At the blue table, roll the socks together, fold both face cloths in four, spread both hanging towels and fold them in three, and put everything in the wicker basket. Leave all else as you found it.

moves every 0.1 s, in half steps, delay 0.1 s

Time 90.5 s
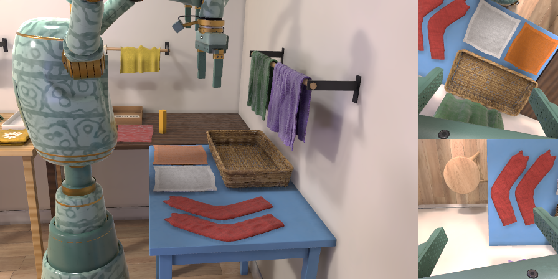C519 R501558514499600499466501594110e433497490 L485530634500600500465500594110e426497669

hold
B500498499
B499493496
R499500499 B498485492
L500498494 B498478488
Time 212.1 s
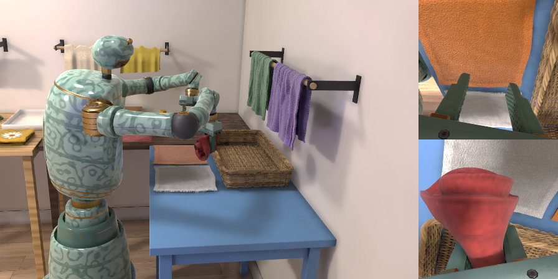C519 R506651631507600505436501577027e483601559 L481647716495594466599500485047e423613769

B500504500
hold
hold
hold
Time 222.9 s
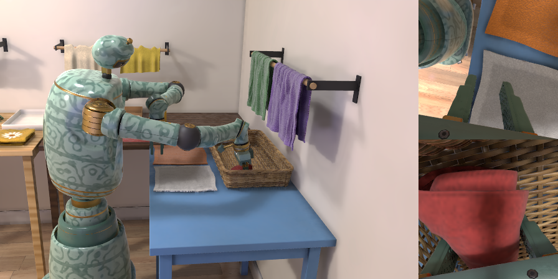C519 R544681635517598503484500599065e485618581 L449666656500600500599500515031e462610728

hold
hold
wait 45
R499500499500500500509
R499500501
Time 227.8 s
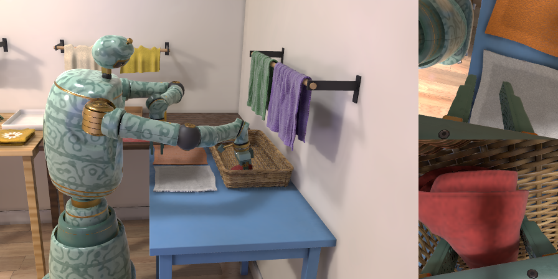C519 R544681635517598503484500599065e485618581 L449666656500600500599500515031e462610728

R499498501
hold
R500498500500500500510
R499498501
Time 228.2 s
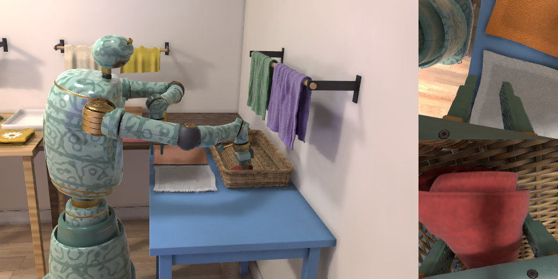C519 R544681635517598503484500599084e485618581 L449666656500600500599500515031e462610728

hold
hold
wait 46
R497494500
R496486501
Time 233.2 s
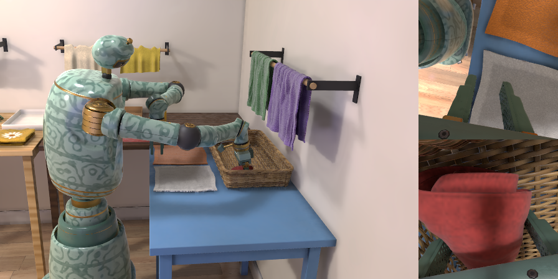C519 R544681635517598503484500599084e485618581 L449666656500600500599500515031e462610728

R493474501
R490460501
R487448498499500499503
R485438498
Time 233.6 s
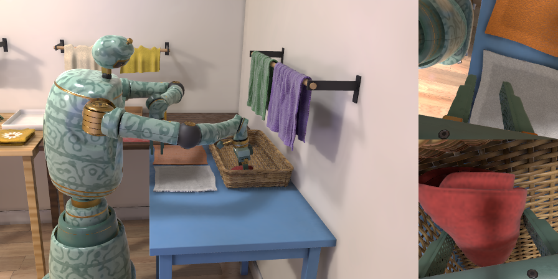C519 R543676636517598503484500599084e485616580 L449666656500600500599500515031e462610728

R483434499
R483432499
R483436499
R485442498
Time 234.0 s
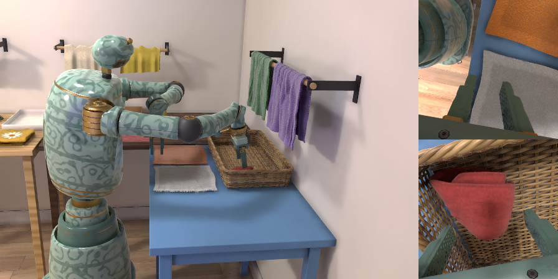C519 R540663635518598503484500599087e486609576 L449666656500600500599500515031e462610728

R487452498500500503503
R493464498
R494478500
hold
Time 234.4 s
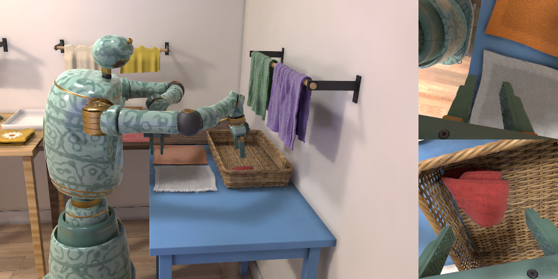C519 R537652635517599503485500599090e486603574 L449666656500600500599500515031e462610728

hold
hold
hold
hold
R489496496500492500495
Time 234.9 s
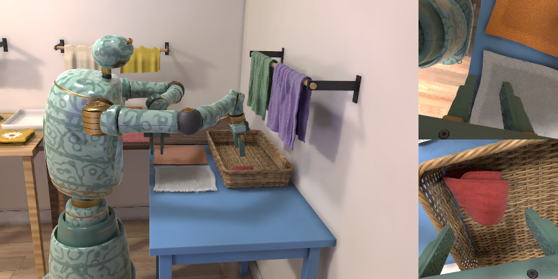C519 R537652635517599503485500599090e486603574 L449666656500600500599500515031e462610728

R476496491500484500491
R460494485499480501500
R446494478499478501497
R436492473499478501500
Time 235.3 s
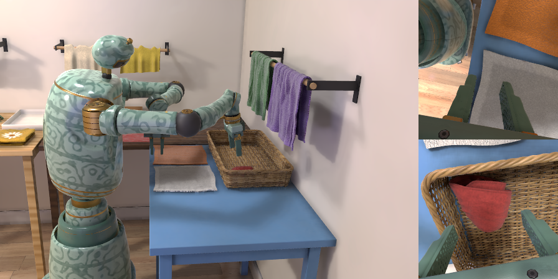C519 R531651633516599504473500596078e485603570 L449666656500600500599500515031e462610728

R431492470500480503496
R432492472500480503500
R441494475500478503495
R453496480498478504500
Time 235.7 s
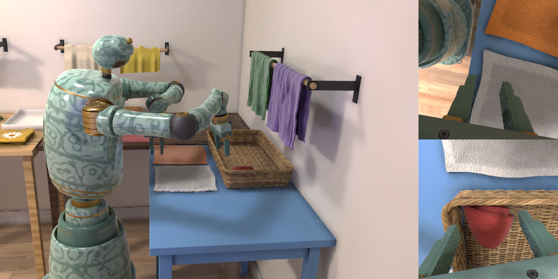C519 R517650626514599507457500590069e482602556 L449666656500600500599500515031e462610728

R467498487498480504500
R482498495499488501500
hold
hold
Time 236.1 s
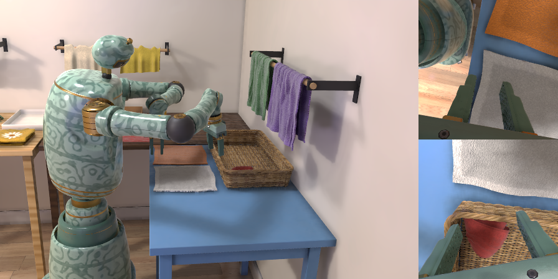C519 R512649625513599507449500586069e480602553 L449666656500600500599500515031e462610728

hold
R493500498499486501496
R485504495497474503493
R474508491496468501500
R462512488496468501495
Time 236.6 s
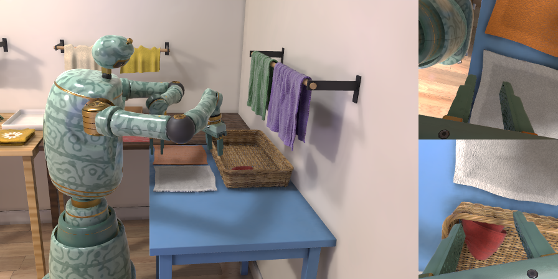C519 R511650624511599507441500581062e480603552 L449666656500600500599500515031e462610728

R451516484496468501500
R443520481497468503496
R436522479497468503500
R430524479496468501497
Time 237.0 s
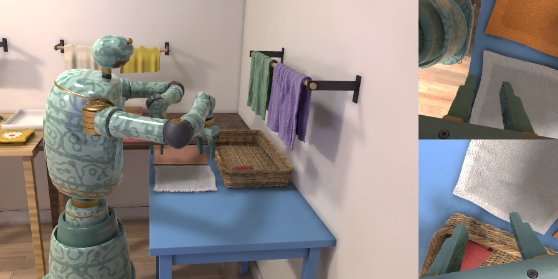C519 R500654620508599507422502562053e477606546 L449666656500600500599500515031e462610728

R425526476496468501500
R424528474496468501496
R421528474496468504500
R421528474496468504495
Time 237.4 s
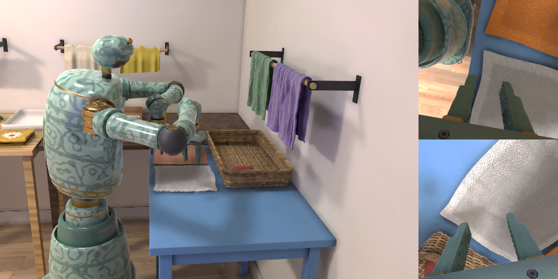C519 R486659616506600506411503545046e475609541 L449666656500600500599500515031e462610728

R425526476496468504500
R428526476496468501496
R432524477496468501500
R443520481496470504497
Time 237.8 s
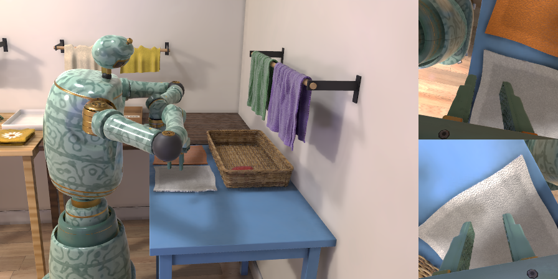C519 R471664611503600504403502523037e471612536 L449666656500600500599500515031e462610728

R468512491497480503500
R489504496499492501500
hold
hold
